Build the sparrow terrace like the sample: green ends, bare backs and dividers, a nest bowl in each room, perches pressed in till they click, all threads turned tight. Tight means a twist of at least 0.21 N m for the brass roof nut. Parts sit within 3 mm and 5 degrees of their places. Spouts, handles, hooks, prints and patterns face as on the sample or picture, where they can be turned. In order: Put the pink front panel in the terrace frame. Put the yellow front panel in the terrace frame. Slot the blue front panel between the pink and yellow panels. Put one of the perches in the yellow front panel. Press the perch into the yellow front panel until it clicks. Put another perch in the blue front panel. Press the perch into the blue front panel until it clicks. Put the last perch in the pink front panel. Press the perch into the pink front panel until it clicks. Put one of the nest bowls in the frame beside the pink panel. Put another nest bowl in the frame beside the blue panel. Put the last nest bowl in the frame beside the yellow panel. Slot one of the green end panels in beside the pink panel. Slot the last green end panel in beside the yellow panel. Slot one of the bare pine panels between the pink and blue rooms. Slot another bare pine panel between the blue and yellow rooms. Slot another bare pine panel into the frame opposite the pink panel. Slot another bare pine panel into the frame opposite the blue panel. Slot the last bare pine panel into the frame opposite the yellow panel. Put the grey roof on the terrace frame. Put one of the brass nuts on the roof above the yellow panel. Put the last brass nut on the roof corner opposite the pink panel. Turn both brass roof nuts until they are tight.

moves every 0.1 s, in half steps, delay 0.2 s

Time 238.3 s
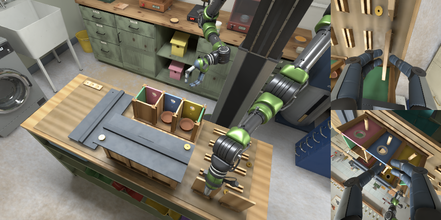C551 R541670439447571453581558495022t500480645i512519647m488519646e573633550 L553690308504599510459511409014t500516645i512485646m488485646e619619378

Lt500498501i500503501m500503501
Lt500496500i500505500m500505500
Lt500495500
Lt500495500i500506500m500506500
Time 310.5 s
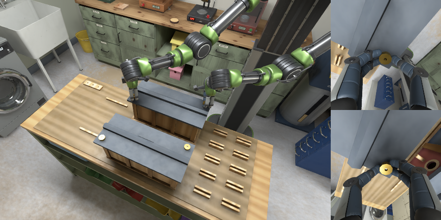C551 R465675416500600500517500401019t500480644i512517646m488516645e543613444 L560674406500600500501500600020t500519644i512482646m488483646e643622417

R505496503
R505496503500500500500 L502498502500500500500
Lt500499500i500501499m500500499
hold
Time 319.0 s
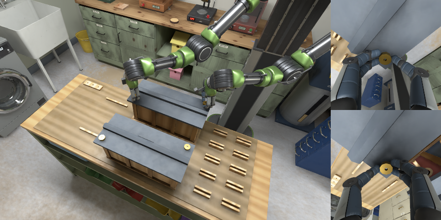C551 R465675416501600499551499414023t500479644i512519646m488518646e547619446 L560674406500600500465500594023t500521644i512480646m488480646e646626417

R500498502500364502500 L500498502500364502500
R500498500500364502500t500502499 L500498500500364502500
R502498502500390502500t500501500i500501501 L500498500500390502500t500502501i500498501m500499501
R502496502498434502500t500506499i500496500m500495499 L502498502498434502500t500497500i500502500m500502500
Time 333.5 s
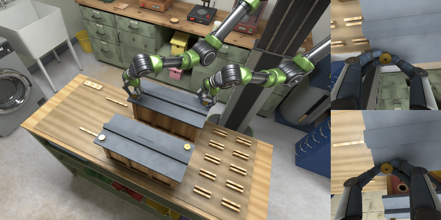C551 R465674416501600499585499448018t500482644i512517645m488517646e555630452 L560674406500600499425501566019t500519644i512483646m488483646e655635422

R505496503502630500500t500510497i500493498m500492498 L504498501502630500500t500490496i500507497m500507497
R505496503502590500500t500503499i500497499m500497499 L505496503502590500500t500497499i500502499m500502499
R503496504502540500500t500499500i500501500m500501500 L504496501502538500500t500501500i500499500m500499500
R502496502502470500500t500498500i500502500m500502500 L504498501500468500500t500503500i500498500m500498500
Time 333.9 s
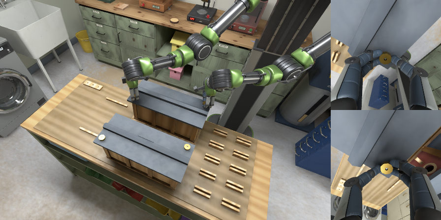C551 R465674416500600499522499402018t500482644i512517645m488517646e545617445 L560674406500600499496501600018t500519644i512484646m488483646e645624417

R502498502500414500500t500498500m500502500 L504498499500414500500i500498500m500498500
R504498501500378500500 L504498501500378500500
R504496501500366500500 L502496502500366502500
R504496501500364502500 L502496502500364502500
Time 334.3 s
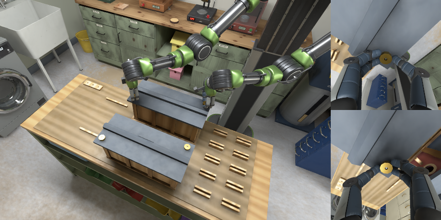C551 R465675416500600500541500409023t500479644i512520646m488519646e545617445 L560674406501600500475501597024t500522644i512481646m488481646e645624417

R502496502500364502500 L500498502500366502500
R502498502500364502500 L500498502500366502500
R500498502500372502500t500497501i500498501m500498501 L500498502498372502500t500503502i500502501m500503501
R500498502498410502500t500500501i500500501m500499500 L502498502499410504500t500499500i500501500m500502500
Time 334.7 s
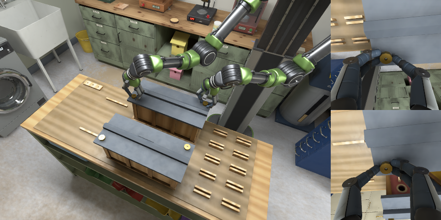C551 R465674416501600500595499469024t500478644i512519646m488519646e555630452 L560674406501600500412501547025t500522644i512481646m488480646e655635422

R500496502498462502500t500505499i500496499m500495499 L502498502498462502500t500493498i500506498m500506498
R505498503500532500500t500512496i500491497m500491497 L502498502500532500500t500496500i500502500m500502500
R503498504500588500500t500514495i500489496m500489496 L502498502500586498500i500499501m500500501
R502498502500622500500t500510497i500493498m500491497 L502498502500620500500t500498500i500502500m500503500
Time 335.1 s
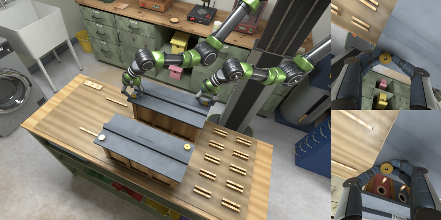C551 R465674416500600500599500515022t500480645i512519646m488518646e558635458 L560674406500600500400500502021t500521644i512483646m488482646e660638426

R502496502500632502500t500508498 L504500501502634502500t500492497i500508497m500508497
R505496503502636502500t500509497i500493498m500491497 L505498503502638502500t500487495i500512496m500513495
R503496504502636502500t500511496i500492497m500490497 L505498503502636500500i500510496
R503496504502636500500t500513495i500491497m500489496 L505496503502636500500t500486495i500510497m500512496
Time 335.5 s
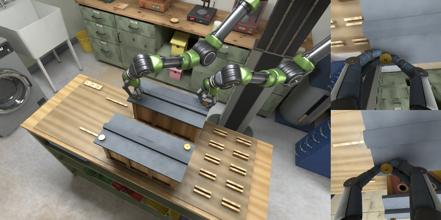C551 R465675416500600499585499448019t500481644i512517646m488517646e555630452 L560674406500600499425501566020t500520645i512484646m488483646e655635422

R505496503502628500500t500510497i500493498m500492498 L505496503502628500500t500489496i500507498m500509497
R505494503502592500500t500503499i500497499m500497499 L505496503502590500500t500496499i500502499m500503499
R505494503502540500500t500499500i500501500m500501500 L505496503502538500500t500501500i500499500m500499500
R502496502500470500500t500498500i500502500m500503500 L504496501500468500500t500503500i500498500m500498500
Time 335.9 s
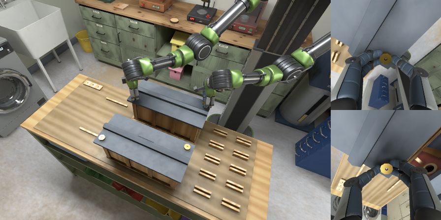C551 R465675416500600500523500403018t500482644i512517646m488517646e545617445 L560674406500600500496500600019t500520644i512484646m488484646e645624417

R504496501500414500500t500498500 L504496501500414500500i500498500m500498500
R504496501500378500500 L504498501500380500500
R507496503500366500500 L502498502500368502500
R505496503500364500500 L502498502500364502500t500499500i500498500m500497500
